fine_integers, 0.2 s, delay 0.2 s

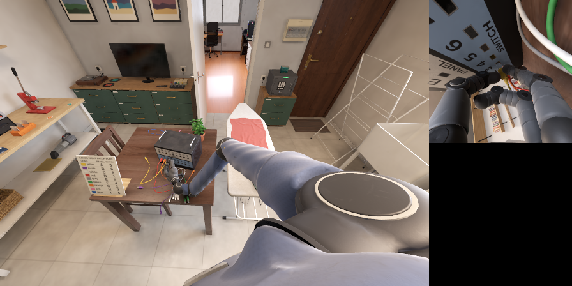R 943 -136 821, 100 -3 -7, -4 57 -82, 0, tips 0 -11 167, 15 13 175, -15 -25 119. Base. Camera 128 -50 1730, 61 -39 -69, -54 -84 0
94261,-13601,82053,-7627,15097,-7551,0,0,-1068,16731,1517,1315,17535,-1517,-2541,11931,0,0,0

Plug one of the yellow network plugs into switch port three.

94373,-13786,82066,-7531,14995,-7423,0,0,-48,16121,1517,42,17070,-1517,-2538,11919,5,-8,1
